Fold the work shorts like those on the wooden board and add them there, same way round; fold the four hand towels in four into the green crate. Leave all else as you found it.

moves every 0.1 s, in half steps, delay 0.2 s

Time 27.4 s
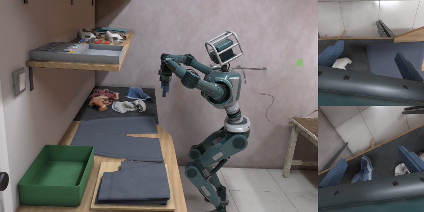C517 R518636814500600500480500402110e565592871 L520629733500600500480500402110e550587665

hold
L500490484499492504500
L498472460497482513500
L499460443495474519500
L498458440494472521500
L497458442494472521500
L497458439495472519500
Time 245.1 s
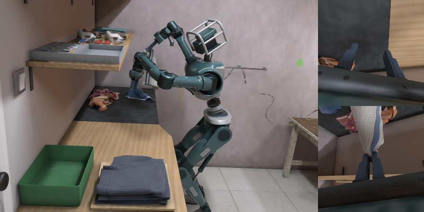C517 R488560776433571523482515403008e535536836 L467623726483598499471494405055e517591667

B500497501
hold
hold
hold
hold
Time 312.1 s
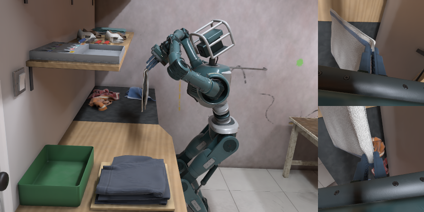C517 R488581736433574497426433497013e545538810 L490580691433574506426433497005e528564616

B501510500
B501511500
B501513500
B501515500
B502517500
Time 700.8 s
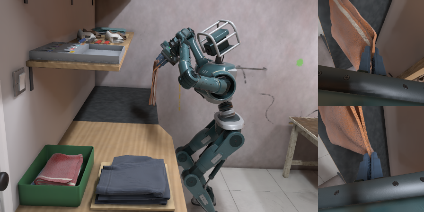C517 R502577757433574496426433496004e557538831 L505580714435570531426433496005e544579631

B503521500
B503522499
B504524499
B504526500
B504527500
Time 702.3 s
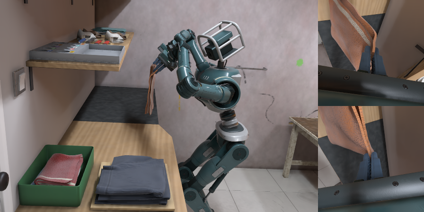C517 R498577712433574496426433496004e553538787 L500580669435570531426433496005e539579587

B506538500
B506538500
B505539499
B506539499
B506539500
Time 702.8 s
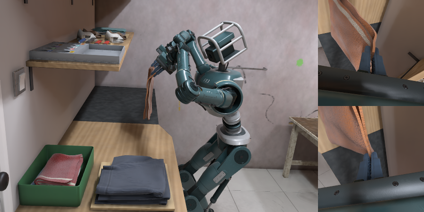C517 R496577692433574496426433496004e551538767 L498580649435570531426433496005e537579566

B506540500
B506541500
B506541500
B506541500
B506540499
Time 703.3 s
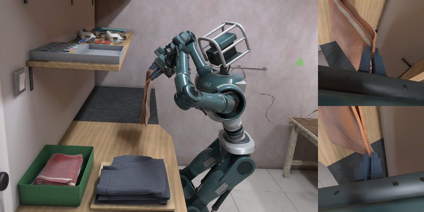C517 R494577670433574496426433496004e549538745 L496580627435570531426433496005e535579545

B506540499
B506541500
B506541500
B506540500
B506540500
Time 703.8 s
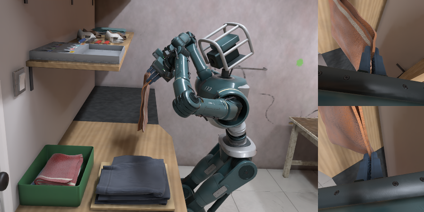C517 R491577648433574496426433496004e547538722 L493580605435570531426433496005e533579522

B506540500
B506540500
B506539499
B506538499
B506537500
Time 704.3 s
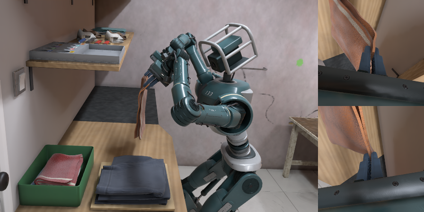C517 R489577625433574497426433496004e544538700 L491580582435570531426433496005e530579500

B505537500
B505536500
B505535500
B505534500
B505533499
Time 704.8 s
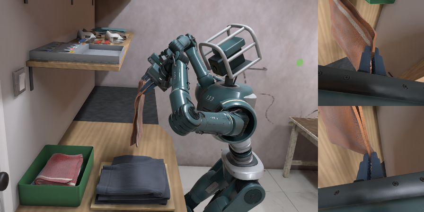C517 R487577605433574497426433496004e542538680 L489580562435570531426433496005e528579479

B505532499
B505532500
B505531500
B504529500
B504527500
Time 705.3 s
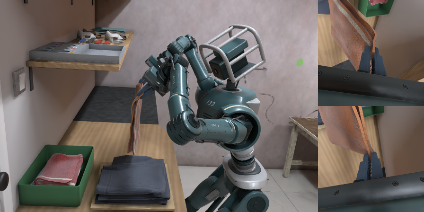C517 R485577587433574497426433496004e541538661 L487580544435570531426433496005e526579461

B504526500
B504525500
B503524500
B503523500
B503521500
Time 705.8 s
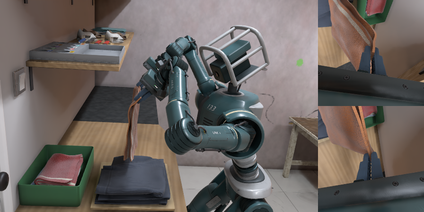C517 R483577572433574497426433496004e539538646 L485580529435570531426433496005e524579446

B503519500
B503518500
B503516499
B502515499
B502513500
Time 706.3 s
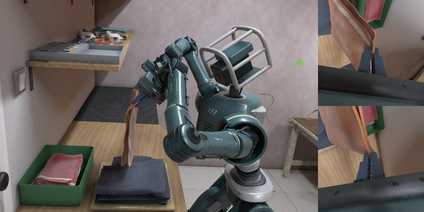C517 R482577561433574497426433496004e538538635 L484580518435570531426433496005e523579435

B502512500
B501510500
B501508500
B501506500
B501505500
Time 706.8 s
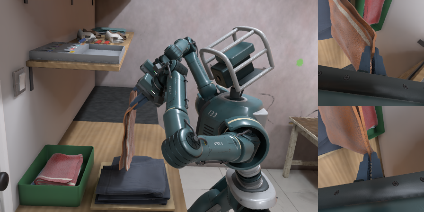C517 R481577554433574497426433497004e537538628 L483580511435570531426433497005e522579428

hold
hold
hold
hold
hold
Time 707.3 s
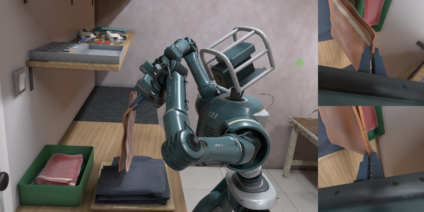C517 R481577552433574497426433496004e537538626 L483580508435570531426433496005e522579426

hold
hold
hold
hold
hold
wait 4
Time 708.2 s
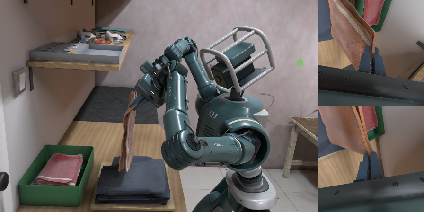C517 R481577552433574497426433497004e537538626 L483580509435570531426433497005e522579426

R483502499499500512500 L484502500499500512500
R467506500499500524500 L467506500499500524500
R461508498498500529500 L461508498498500529500
R461506498498500529500 L462506496499500527500
R461504498499500527500 L463506499499500527500
R461504498499500527500 L460504499498500529500
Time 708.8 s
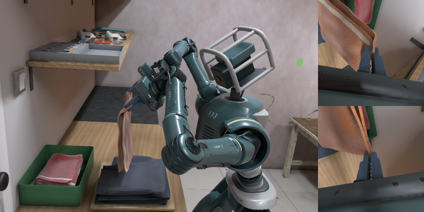C517 R475578552423564496436423497004e536539626 L477581509426560531436423497005e522582425

R456504498498500529500e489502491 L456504498498500529500
R448502498498500529500e484504488 L448500498499500530500
R445500495498500529500e477508487 L444500497499502530500
R442498496498500529500e473512486 L442500496499500527500
R442500496499500527500e470516487 L442500496499500527500
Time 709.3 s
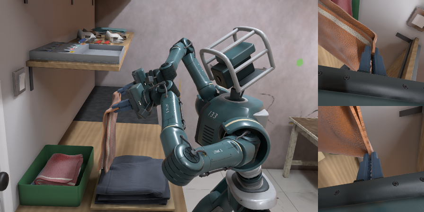C517 R463579551409542496458409498004e533540624 L465582508413540530458409498005e523589423

R444500497497500526500e470516487 L446500498499500527500
R446500498498500522500 L445500495498500522500
R445500495499498514500 L446500498499500514500
R444500497500500510500 L444500497500500510500
R446500498500500510500 L446500498500500510500
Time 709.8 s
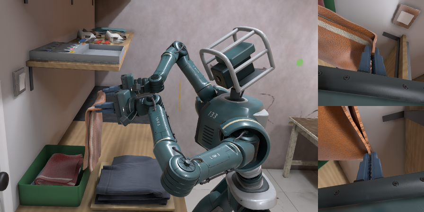C517 R448579550402520496480402499004e525544620 L450582507406519530480402499005e522596423

R461502498 L460506496
R473506499 L474512497
R480506500 L480512500
R483508499 L483514499
R490504500e498498493 L490510500
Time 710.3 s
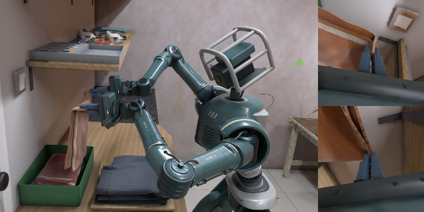C517 R435580550401514496486401499004e519548617 L437583507405513530486401499005e519599425

hold
R501498498
hold
hold
hold
